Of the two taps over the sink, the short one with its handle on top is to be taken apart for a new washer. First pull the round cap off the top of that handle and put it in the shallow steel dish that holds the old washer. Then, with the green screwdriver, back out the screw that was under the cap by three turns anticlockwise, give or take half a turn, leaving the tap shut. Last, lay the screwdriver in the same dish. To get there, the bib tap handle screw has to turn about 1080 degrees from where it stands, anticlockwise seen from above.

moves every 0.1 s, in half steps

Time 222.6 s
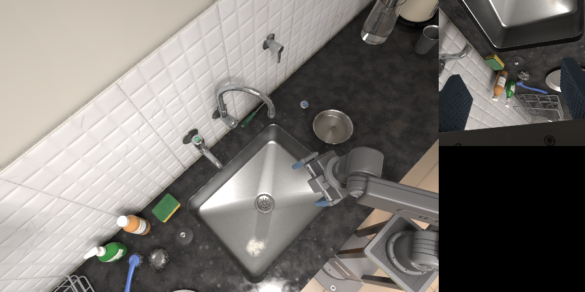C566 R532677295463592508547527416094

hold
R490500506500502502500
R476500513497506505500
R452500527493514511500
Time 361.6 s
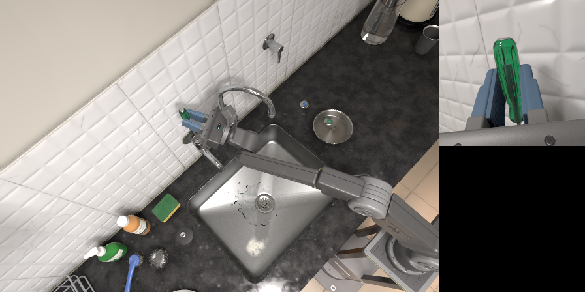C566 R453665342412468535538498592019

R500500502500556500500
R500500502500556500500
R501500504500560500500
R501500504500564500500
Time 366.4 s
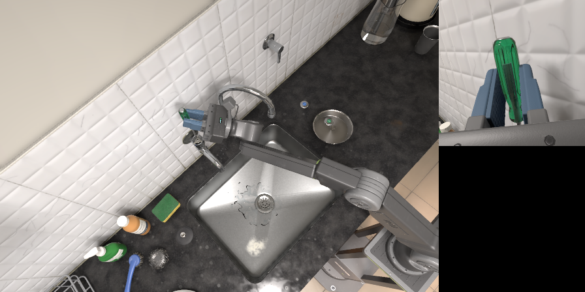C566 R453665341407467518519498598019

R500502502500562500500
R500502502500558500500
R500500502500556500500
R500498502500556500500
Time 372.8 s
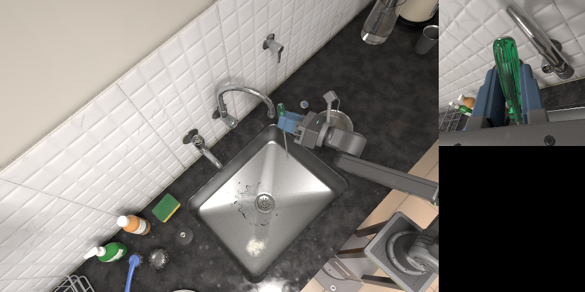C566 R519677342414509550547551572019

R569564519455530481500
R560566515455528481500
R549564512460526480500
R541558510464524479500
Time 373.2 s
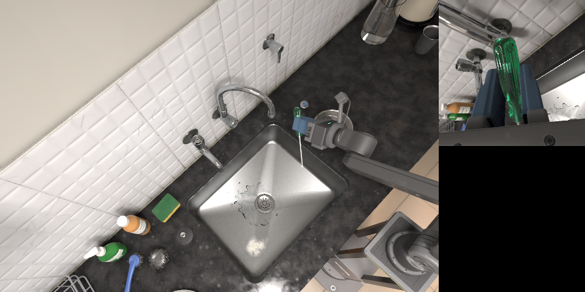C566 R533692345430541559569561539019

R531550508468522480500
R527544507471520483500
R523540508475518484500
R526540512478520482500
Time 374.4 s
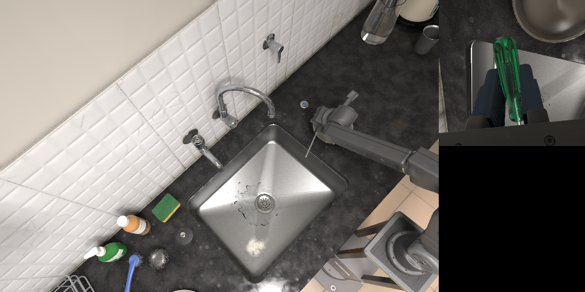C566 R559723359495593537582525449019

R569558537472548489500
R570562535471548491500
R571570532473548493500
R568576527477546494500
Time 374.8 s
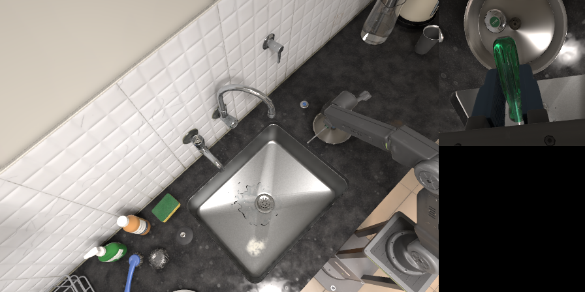C566 R573737366510598516560507420019

R553574519483536496500
R536564511488524497500
R519546505494512499500
R510530502
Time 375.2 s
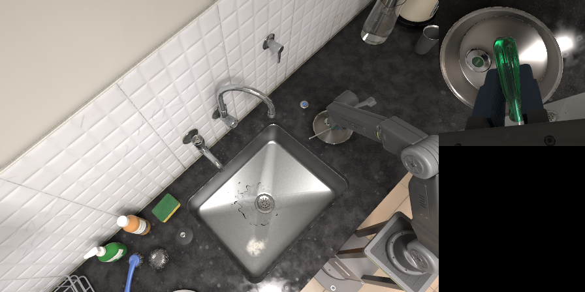C566 R580749368514599507547500412019

R502514500
hold
hold
hold
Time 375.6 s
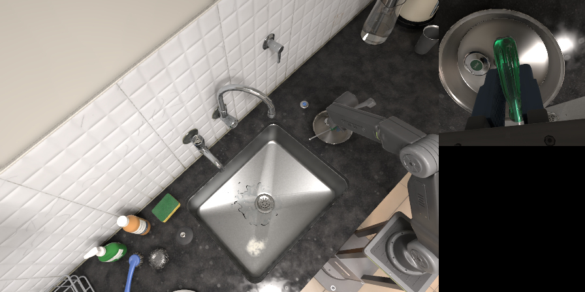C566 R581750368514599507547500412019

hold
R500506500
R500514502500500502500
R500524502
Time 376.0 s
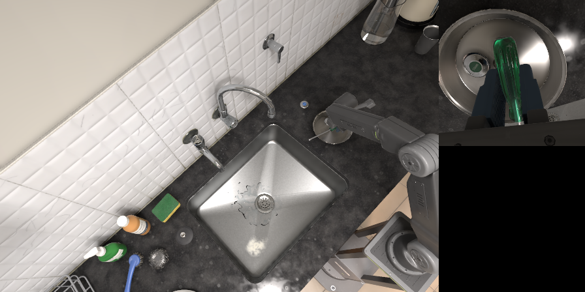C566 R580752369513599507547500412019

R501528502
R502528500
R500524500
R500516500
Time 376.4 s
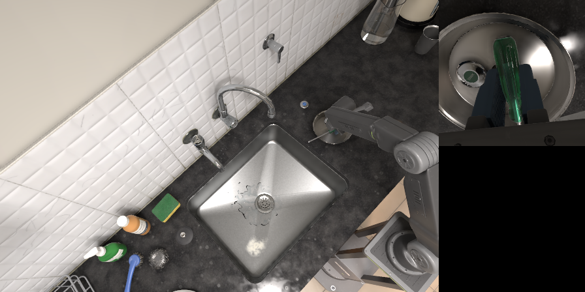C566 R581757369513599507547500412019

R500510500
hold
R500502500
hold
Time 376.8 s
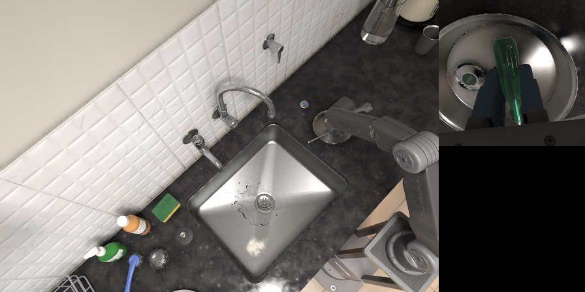C566 R581758369513599507547500412019

hold
R500502500
R500506500
R500510500
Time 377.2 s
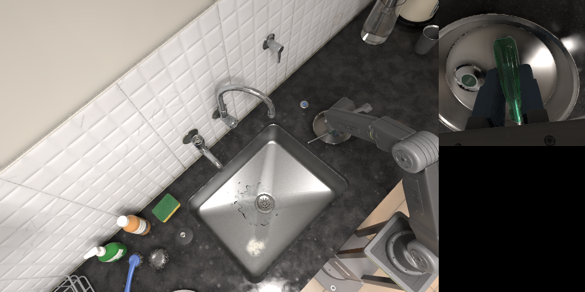C566 R581759369513599507547500412019

R500512500
R500500500
hold
hold
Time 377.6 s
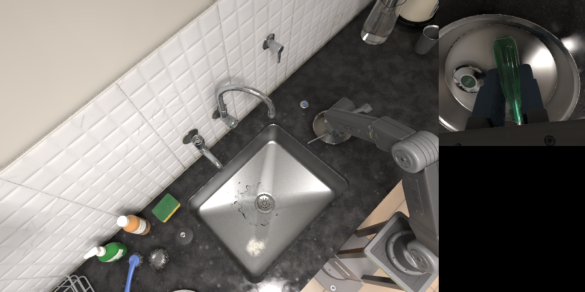C566 R581759369513599507547500412019

hold
hold
hold
R500498500500500500514
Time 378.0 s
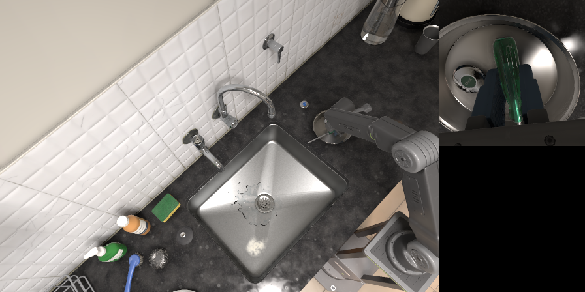C566 R581759369513599507547500412019

hold
R500498500500500498500
hold
hold
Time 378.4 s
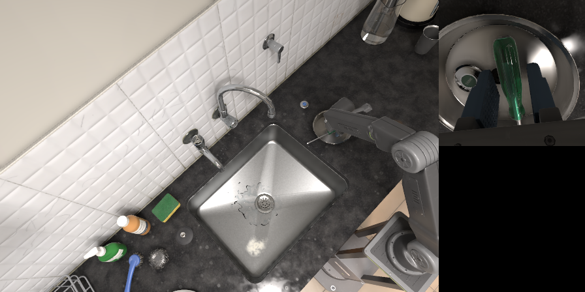C566 R581759369514599507547500412033

hold
R498490500
R498476500
R499452496
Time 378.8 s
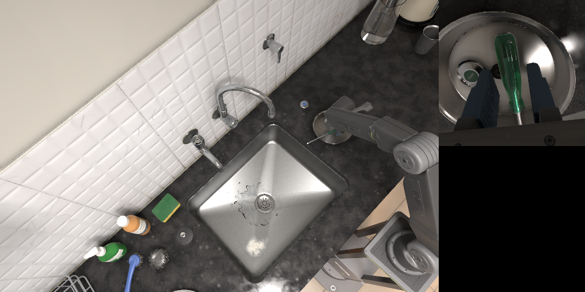C566 R580756369514599507547500412033

R500434492500500500540
R501424486500500500540
R505422481500500500540
R508422477498500500540
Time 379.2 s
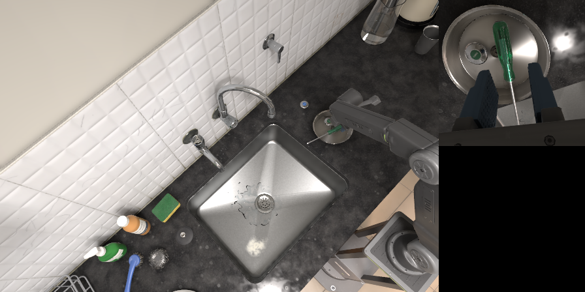C566 R581740365514599507547500412040

R510424474498500500540
R510432474500500500540
R510444476500500500540
R506460483500500500532
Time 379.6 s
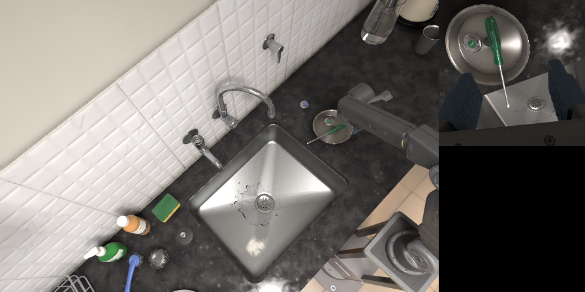C566 R583726360514599507547500412076

R504476491
R503488497
R502496499
R500500500
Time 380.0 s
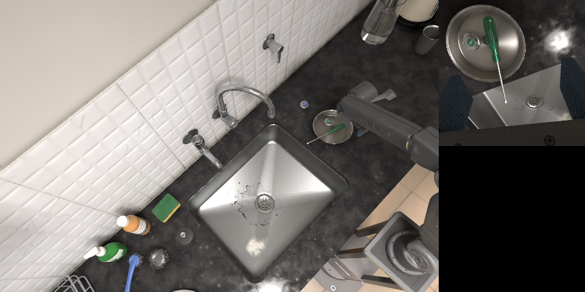C566 R584724359514599507547500412094

hold
hold
hold
hold
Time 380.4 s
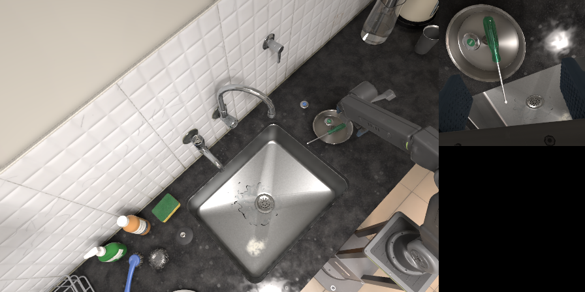C566 R583724359514599507547500412094

hold
hold
hold
hold
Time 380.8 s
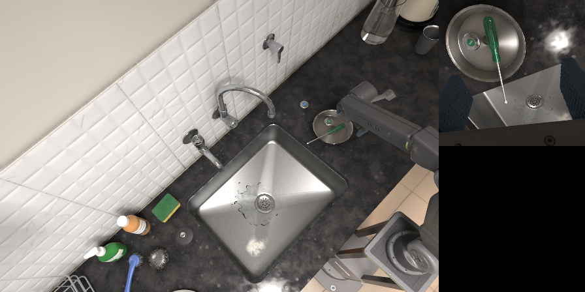C566 R583724359514599507547500412094

hold
hold
hold
hold
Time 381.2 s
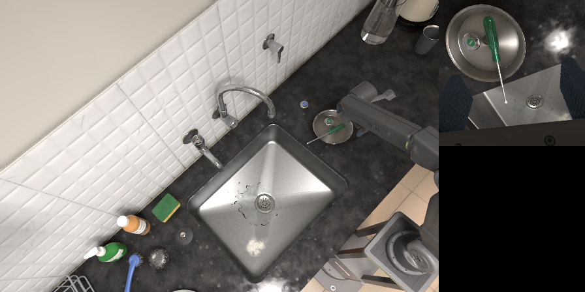C566 R583724359514599507547500412094

hold
hold
hold
hold
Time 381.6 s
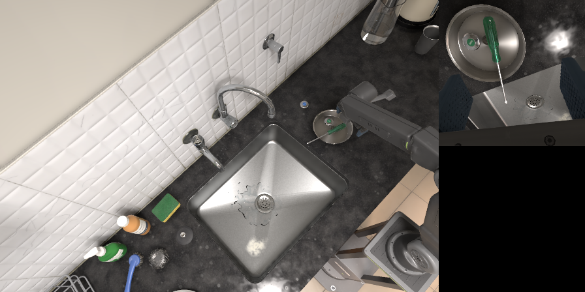C566 R583724359514599507547500412094

done
